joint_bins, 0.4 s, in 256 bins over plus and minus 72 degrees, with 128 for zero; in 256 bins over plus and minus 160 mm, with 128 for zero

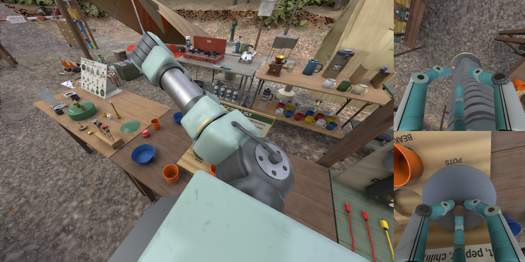R joints 110 17 127 120 80 51 75, 264 -509 121, 0 0 -100, 77 -64 0, 21, tips 0 -19 146, 16 9 147, -16 9 146. L joints 120 67 -93 123 -114 131 -19, 352 331 383, 0 0 -100, 86 -50 0, 40, tips 0 28 147, 24 -14 147, -24 -14 147. Torso joints 415. Base. Head -59 45. Camera 66 -68 672, 36 -61 -71, -86 -51 0

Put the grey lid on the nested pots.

128 128 128 128 128 128 128 61 128 123 128 135 131 128 122 131 128 128 128 128 128 128 128 128 72 128 128 128 128 128 128 128 128 128 128 128 128 128 128 128
